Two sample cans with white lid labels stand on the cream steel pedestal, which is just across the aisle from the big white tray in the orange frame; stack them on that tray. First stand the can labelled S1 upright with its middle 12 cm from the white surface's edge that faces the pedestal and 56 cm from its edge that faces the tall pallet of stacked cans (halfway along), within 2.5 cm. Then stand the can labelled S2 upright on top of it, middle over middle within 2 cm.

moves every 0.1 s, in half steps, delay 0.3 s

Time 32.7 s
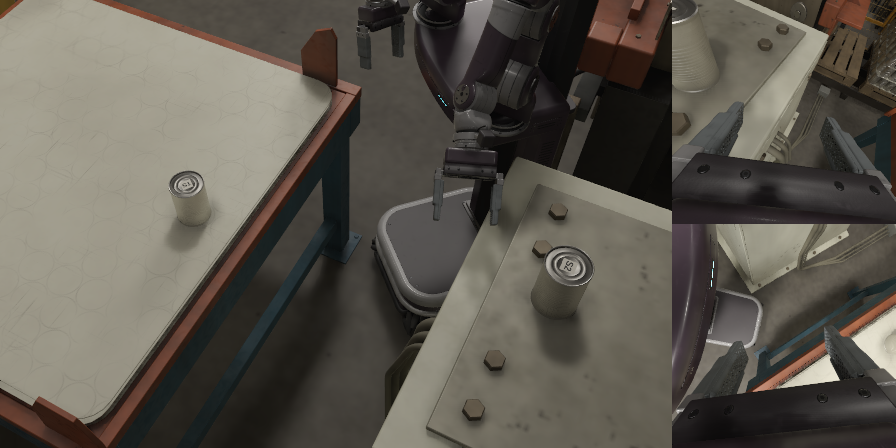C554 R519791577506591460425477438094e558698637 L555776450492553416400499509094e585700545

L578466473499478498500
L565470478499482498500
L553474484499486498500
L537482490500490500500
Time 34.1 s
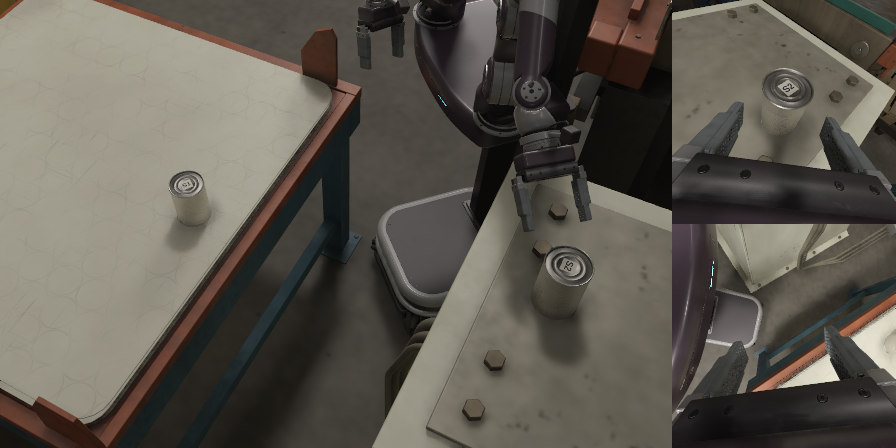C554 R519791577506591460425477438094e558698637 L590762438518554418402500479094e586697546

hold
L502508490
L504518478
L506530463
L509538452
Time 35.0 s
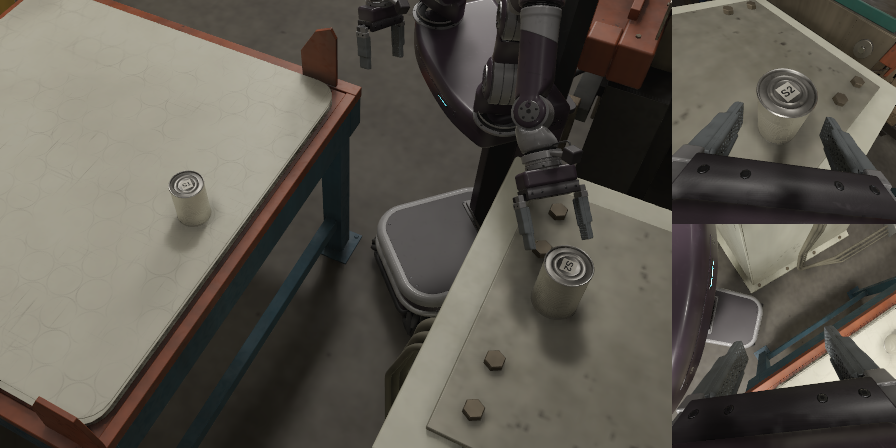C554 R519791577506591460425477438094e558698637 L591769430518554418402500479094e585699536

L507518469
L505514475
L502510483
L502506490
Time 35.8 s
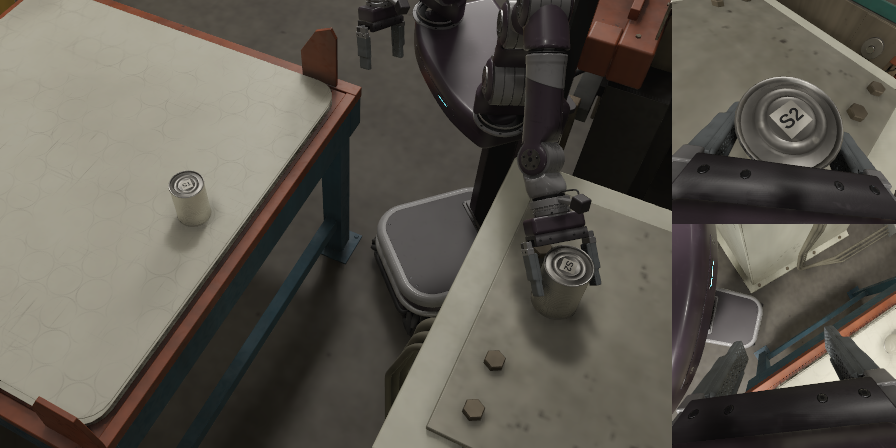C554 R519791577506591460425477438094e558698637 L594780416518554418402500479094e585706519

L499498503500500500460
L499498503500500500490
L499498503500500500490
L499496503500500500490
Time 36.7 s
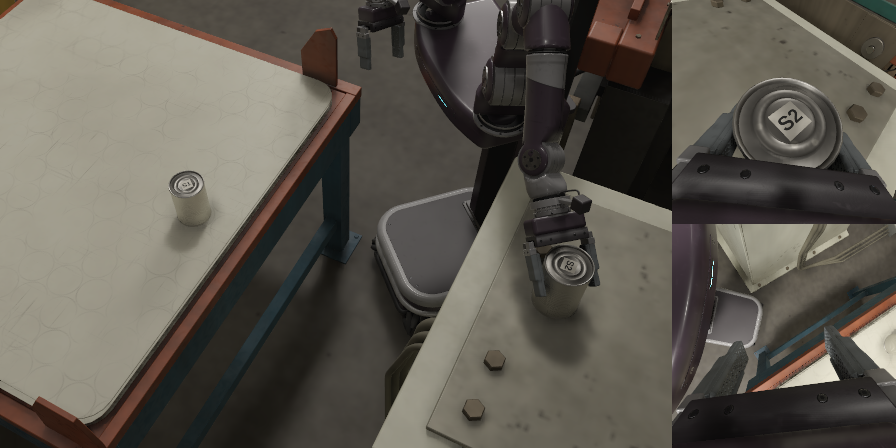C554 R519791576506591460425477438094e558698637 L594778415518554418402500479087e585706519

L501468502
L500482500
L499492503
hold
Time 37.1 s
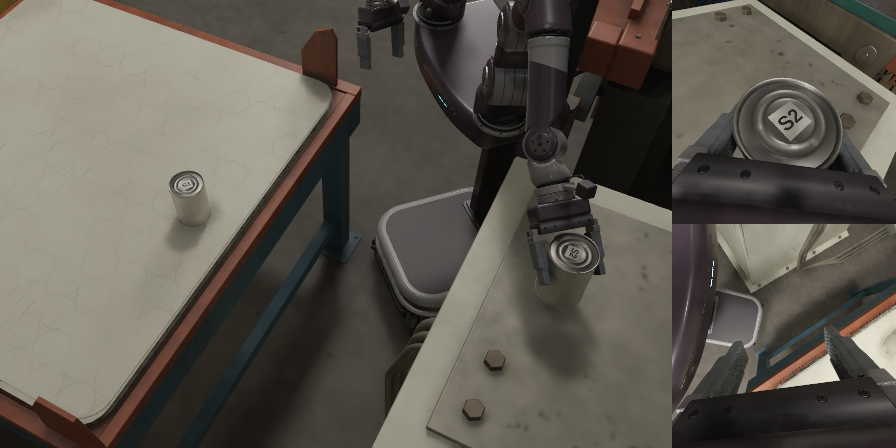C554 R519791577506591460425477438094e558698637 L594769416518553417402500479087e585702523

hold
hold
hold
L502496504
hold
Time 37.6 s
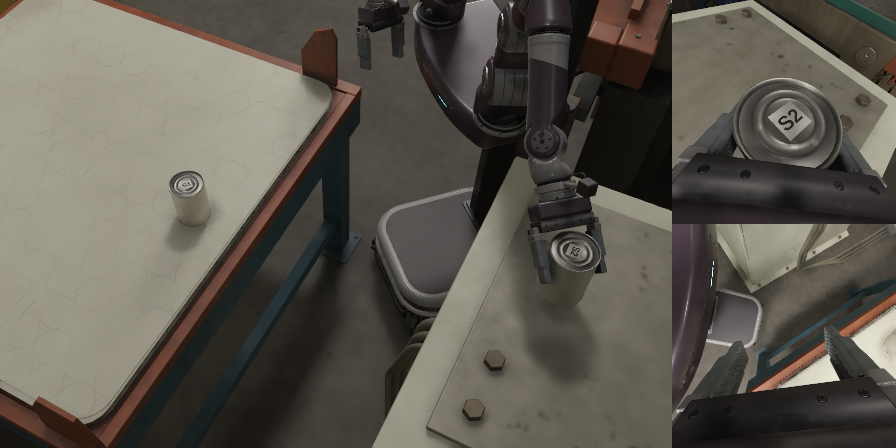C554 R519791577506591460425477438094e558698637 L594768415518553417402500479087e585702523

hold
L500494504
hold
hold
L487496509500504500500
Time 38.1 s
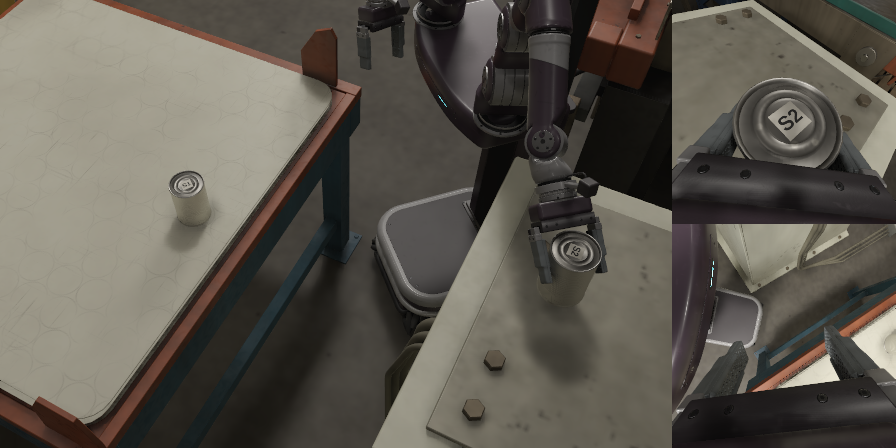C554 R519791577506591460425477438094e558698637 L594768415518553417402500479087e585702523

L469496514500508500500
L450494521500510500500
L435494527500514500500
L418496533500518500500
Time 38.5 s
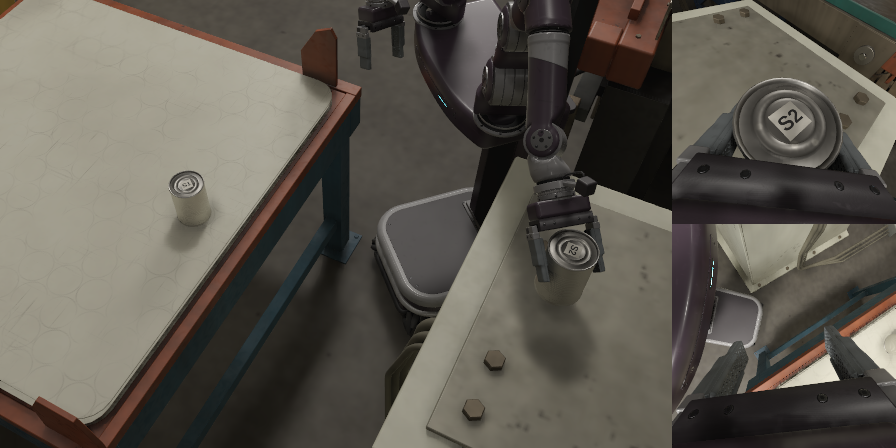C554 R519791576506591460425477438094e558698637 L592768416516553417402500481087e585701524

L405496538500522500500
L398498542500522500500
L394496544501524502500
L392498544501524502500
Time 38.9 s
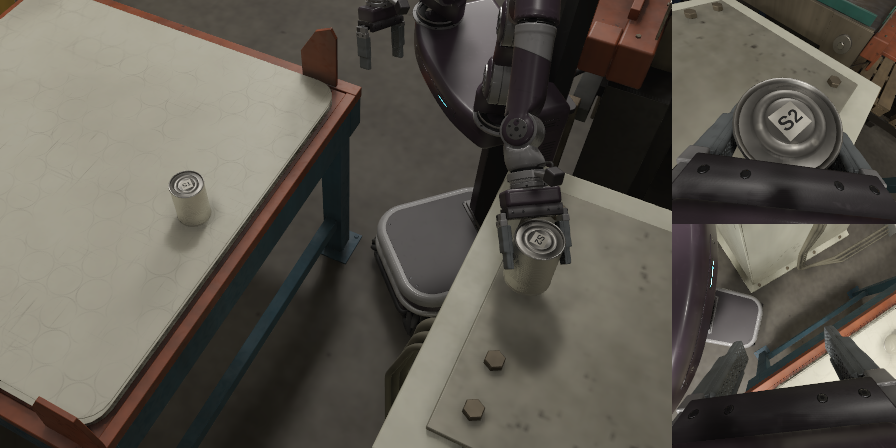C554 R519791577506591460425477438094e558698637 L577768422507553416400500492087e583700528

L393498546498524501500
L392500547498524501500
L392500549500524500500
L395502550500524500500
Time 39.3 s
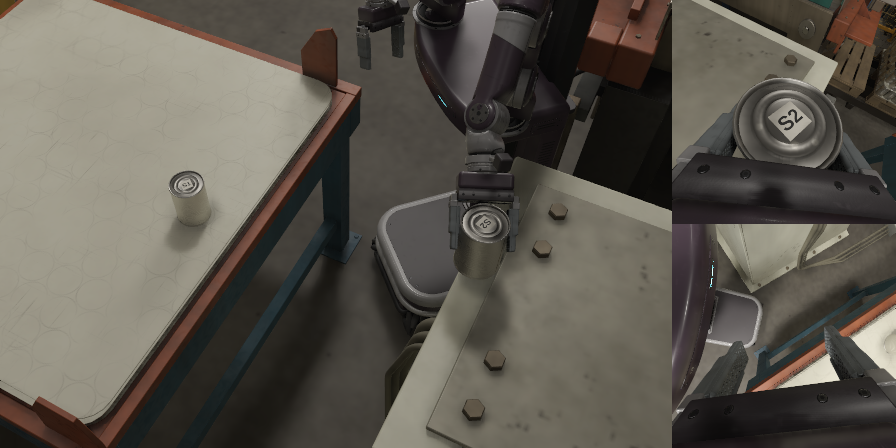C554 R519791577506591460425477438094e558698637 L554768431493553416400500508087e581700533

L395502550501524502500
L396502552501524502500
L396502552500524500500
L395504554500524500500
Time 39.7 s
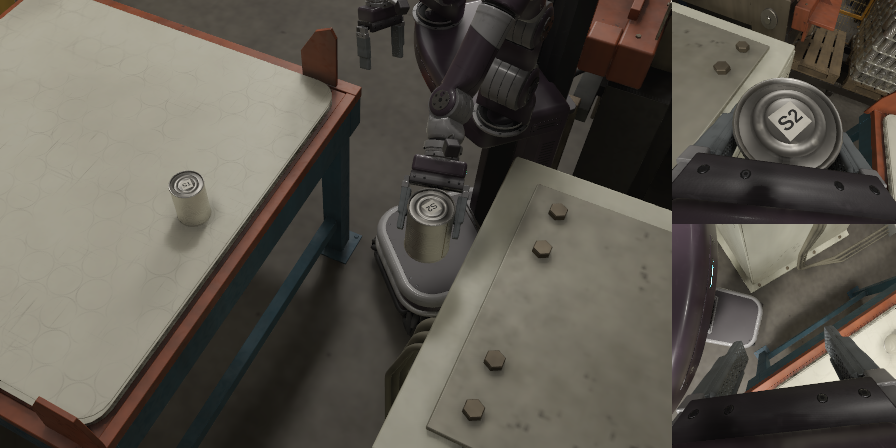C554 R519791577506591460425477438094e558698637 L531769441479553418403500525087e578700535

L396506556501524502500
L399508557501524502500
L401508556500524500500
L400508559500524500500
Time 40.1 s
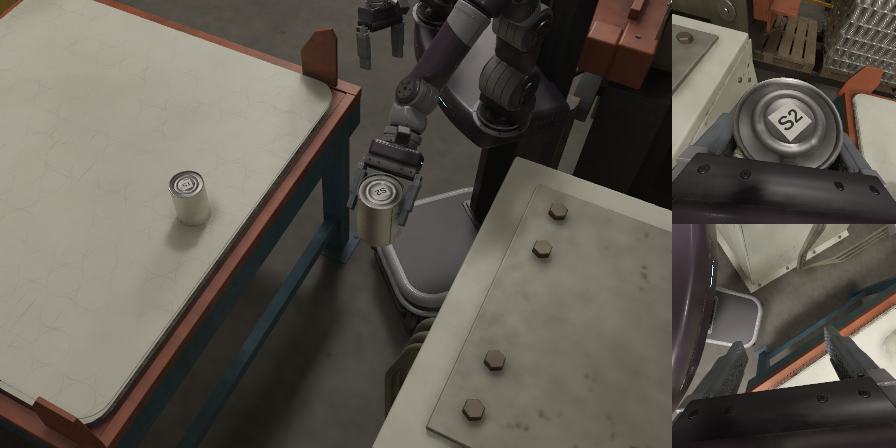C554 R519791577506591460425477438094e558698637 L508771451465553423409500541087e572701534

L401508560498524501500
L402508560498522501500
L403510561500522500500
L402512562501524502500
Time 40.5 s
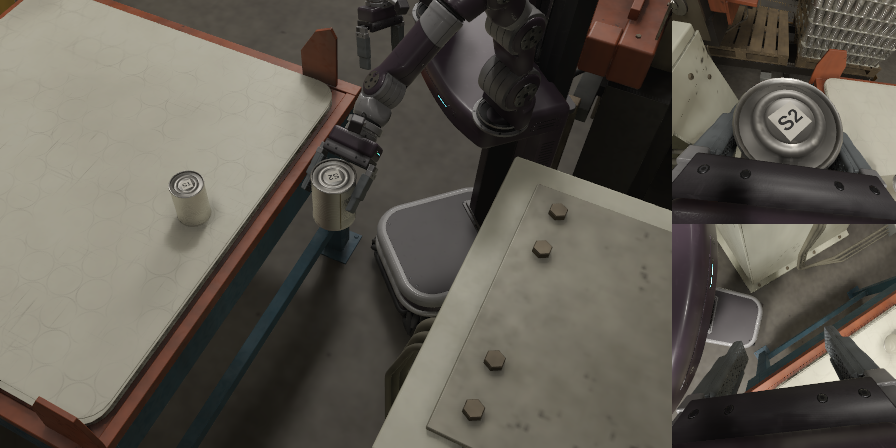C554 R519791577506591460425477438094e558698637 L486774463453553430417500556087e564703533

L404514563499524503500
L407516564498522501500
L410516565500522500500
L410518565501522502500
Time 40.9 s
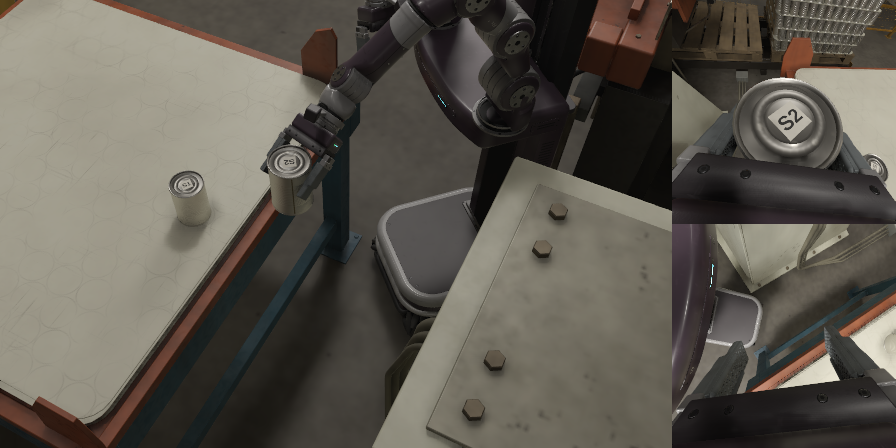C554 R518791577506591460425477438094e558698637 L465777476442553438427500568087e553707533

L410520565501524502500
L411522567498524501500
L413526567498522501500
L415530567501520502500
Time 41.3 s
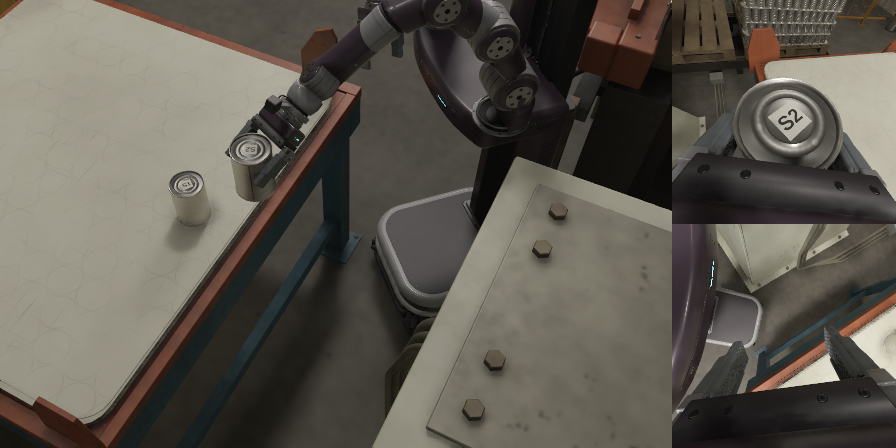C554 R518791577506591460425477438094e558698637 L444783489433553448439500579087e541713534

L417532566501522502500
L420538566499522503500
L421542566499520503500
L428548560500520500500
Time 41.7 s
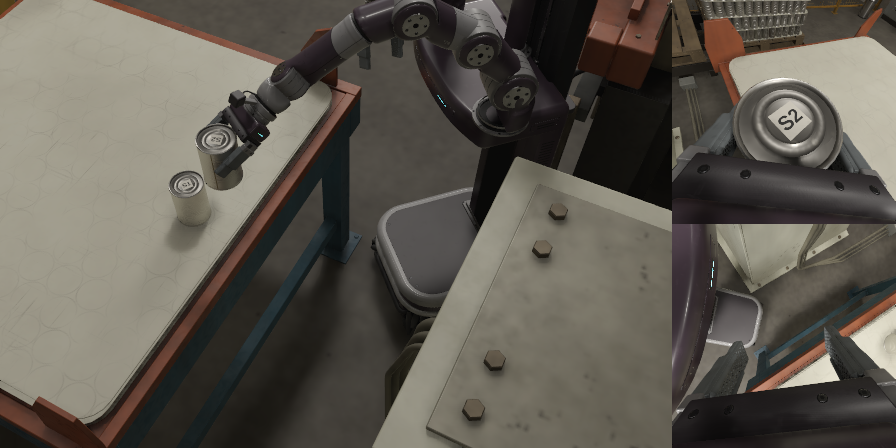C554 R518791577506591460425477438094e558698637 L425790503426553459452500588087e529723537

L436554558500518500500
L448556547499514503500
L460554536499512503500
L474548525501508502500
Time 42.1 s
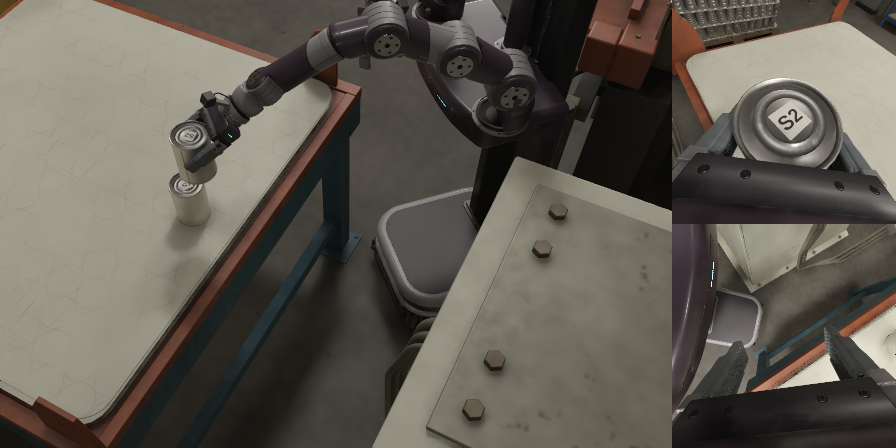C554 R518791577506591460425477438094e558698637 L408801516421554470465500594087e517737540

L484540517501506502500
L491530509
L497520504500502500500
L501506502
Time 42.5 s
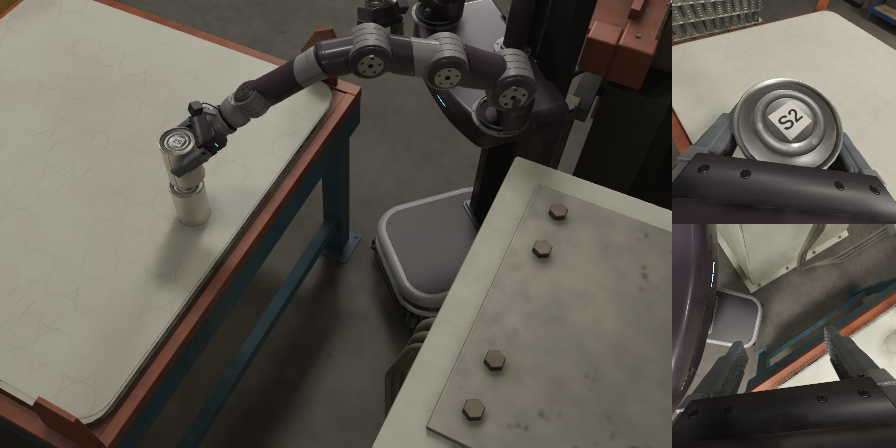C554 R518791577506591460425477438094e558698637 L400814523419553476472500596087e510752542

hold
L505496502
hold
hold
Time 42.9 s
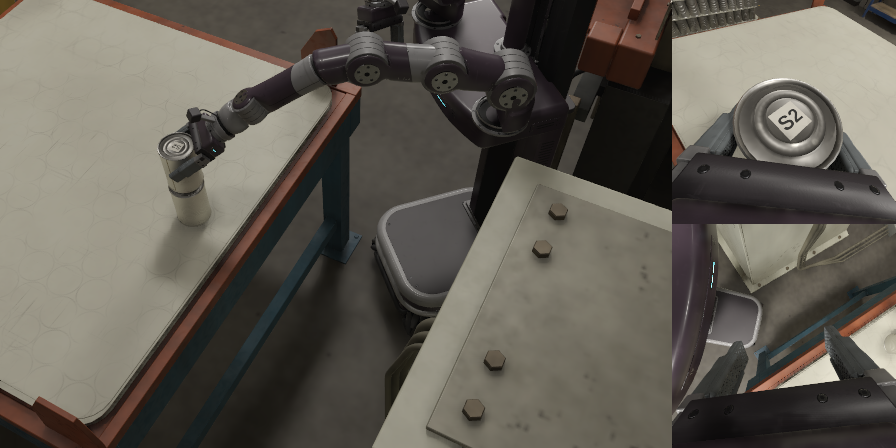C554 R518791577506591460425477438094e558698637 L398818524418553477473500596087e509757542

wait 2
L506494499
L505494497
hold
L504496500
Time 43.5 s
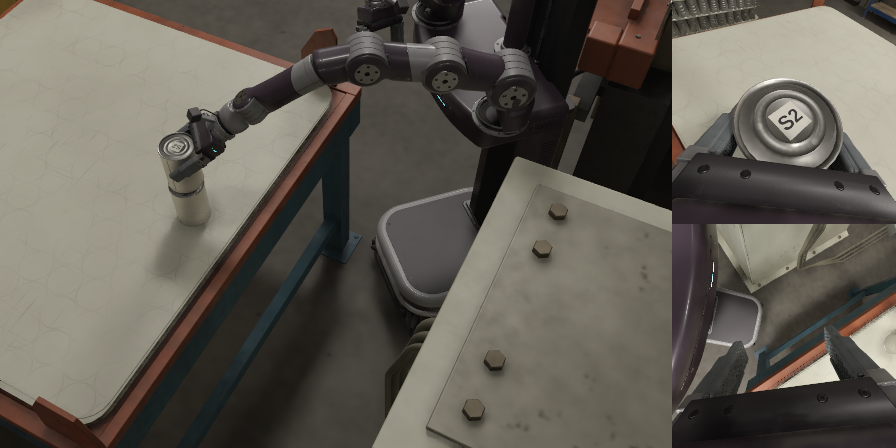C554 R518791577506591460425477438094e558698637 L399818524418553477473500596087e509757542

hold
hold
L504496500
L504500500499500503500
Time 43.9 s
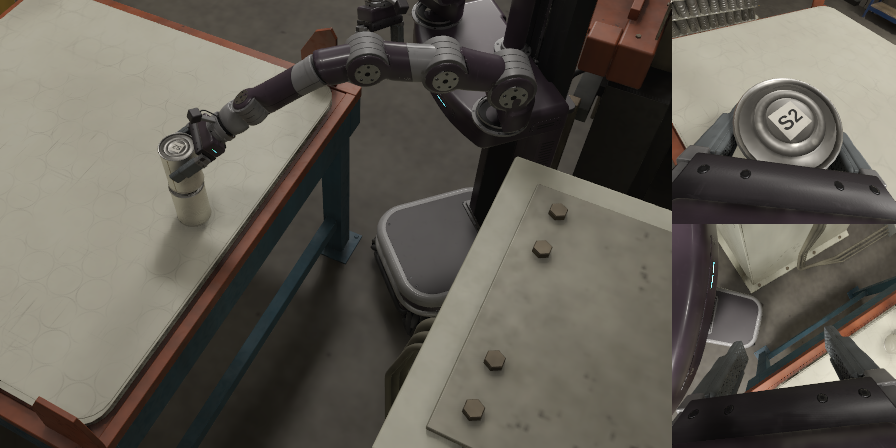C554 R518791577506591460425477438094e558698637 L399818524418553477473500596087e509757542

L504502500497500504500
L505504502
L505504502
L504506500
L504504500
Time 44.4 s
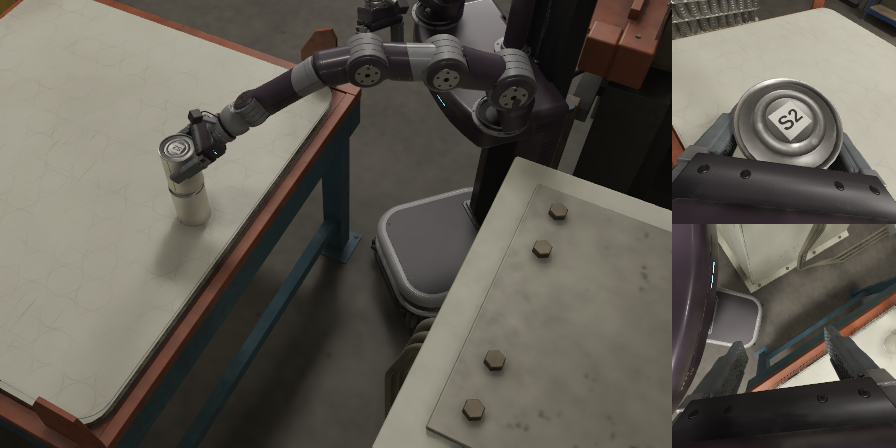C554 R518791577506591460425477438094e558698637 L399819524418552477473500596087e509758542

L504504500
L503502501
L504506500
L504496500
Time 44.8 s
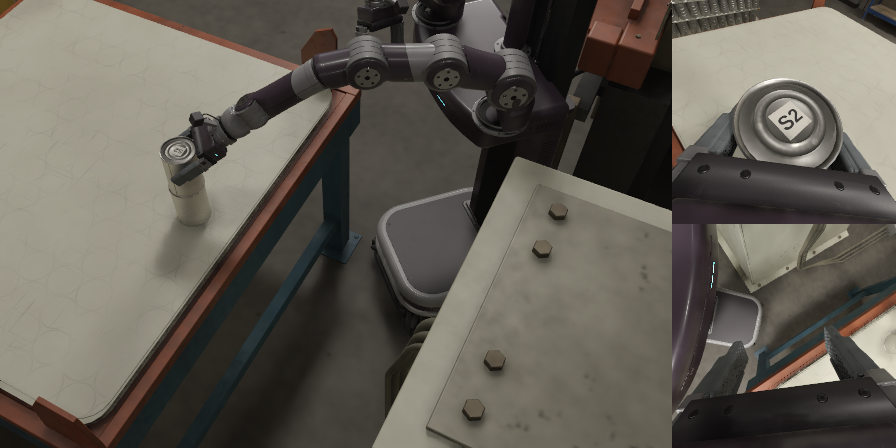C554 R518791577506591460425477438094e558698637 L399821524417552477473500596087e509760542

hold
hold
hold
hold
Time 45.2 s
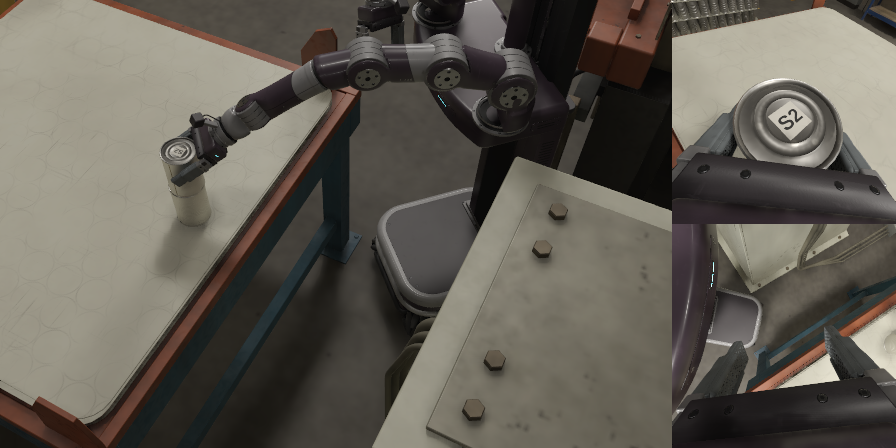C554 R519791577506591460425477438094e558698637 L399821524417551477473500596087e509760542

hold
L503498501500500500510
hold
hold
L503498501
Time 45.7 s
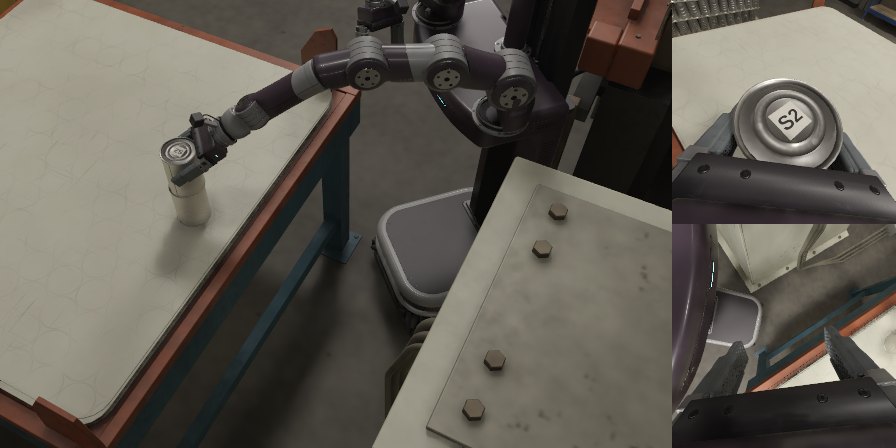C554 R518791577506591460425477438094e558698637 L399821524418552477473500596087e509760542

hold
L510494502
L521488505
L534478509
L545470513
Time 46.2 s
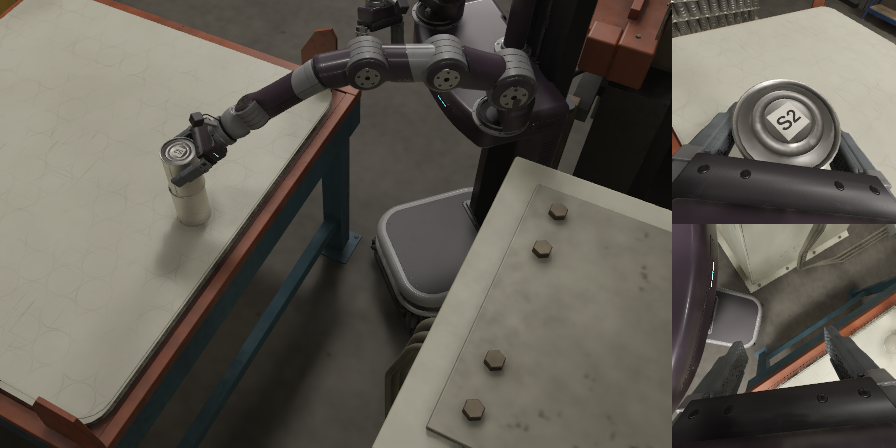C554 R518791577506591460425477438094e558698637 L399821524418552477473500596094e509760542

L557462515
L567454517
L575448519
L578446520
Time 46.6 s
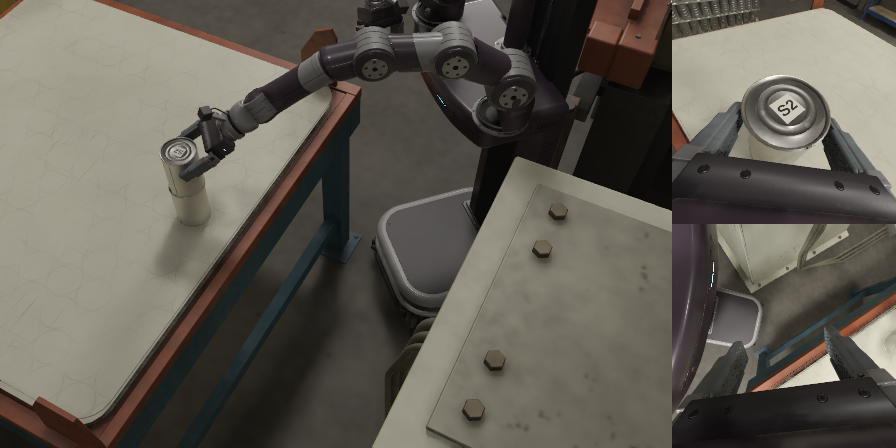C554 R518791577506591460425477438094e558698637 L405817526417551477473500596094e514753543

L572452517
L559460514
L544470511
L531480507
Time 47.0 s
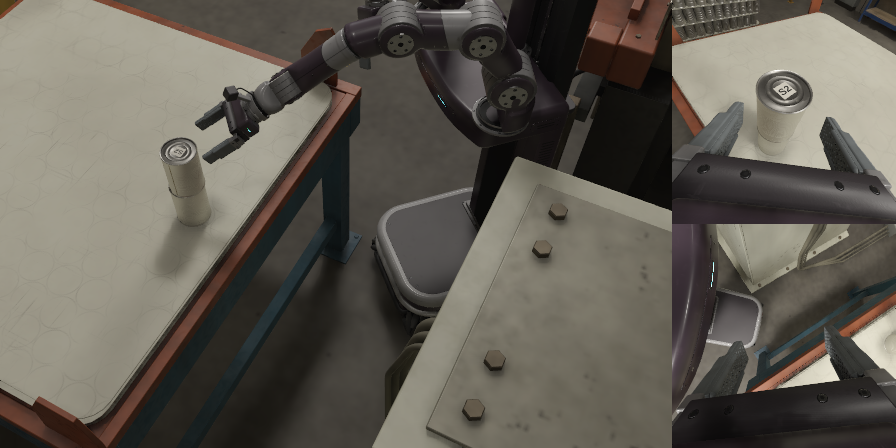C554 R518791577506591460425477438094e558698637 L420806530417551477473500596094e527739545

L518488504500498500500
hold
hold
hold
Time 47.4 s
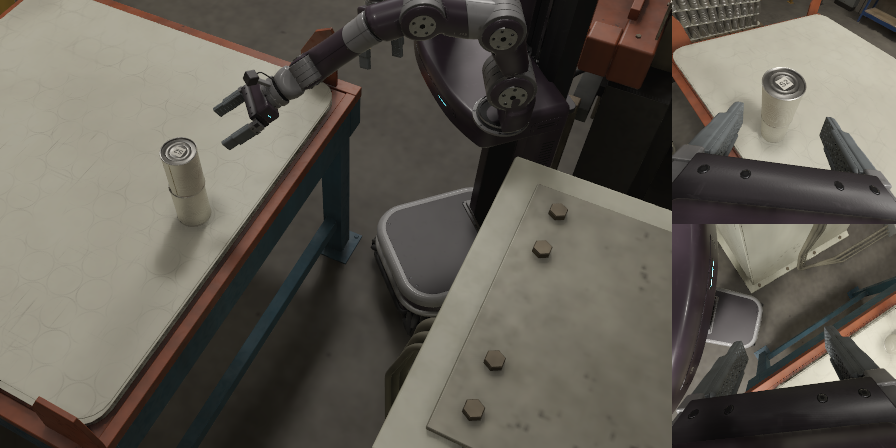C554 R518791577506591460425477438094e558698637 L430799532417551477473500596094e535731546

hold
hold
L500498500
hold
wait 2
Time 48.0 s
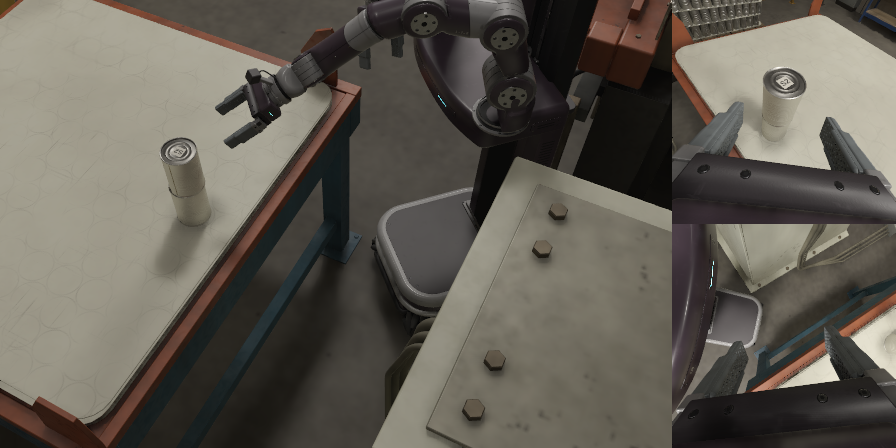C554 R518791577506591460425477438094e558698637 L430799533417551476473500596094e536730547

hold
hold
hold
hold
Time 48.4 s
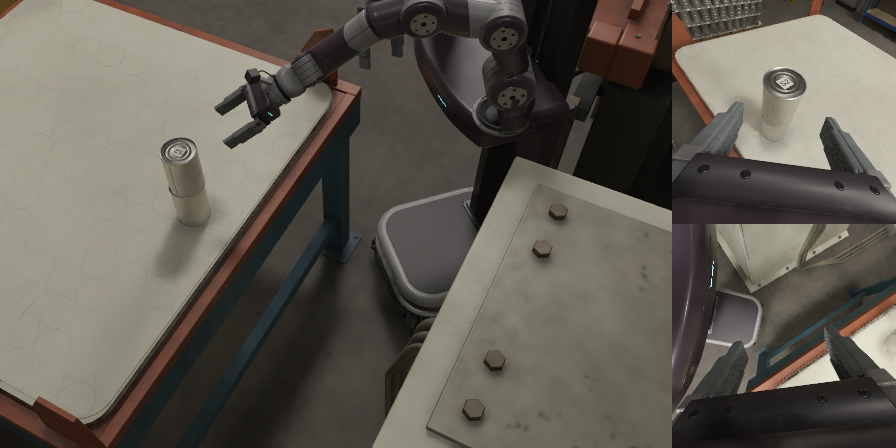C554 R518791577506591460425477438094e558698637 L430799533417551476473500596094e536730547

hold
hold
hold
hold
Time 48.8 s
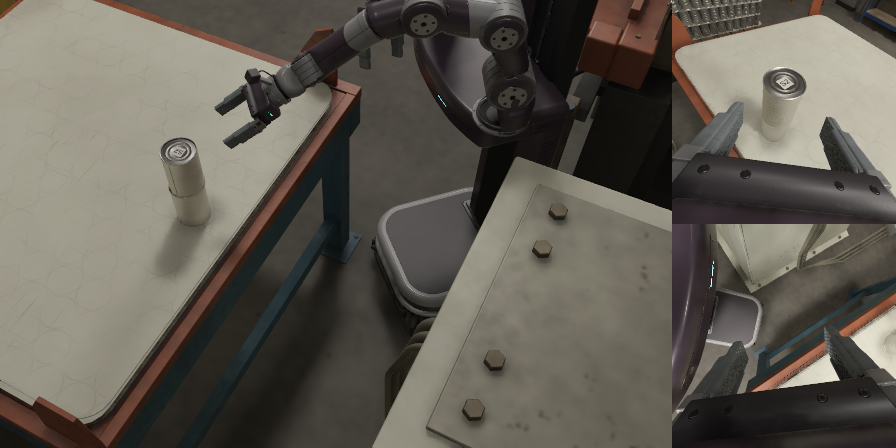C554 R518791577506591460425477438094e558698637 L430799533417551476473500596094e536730547

done
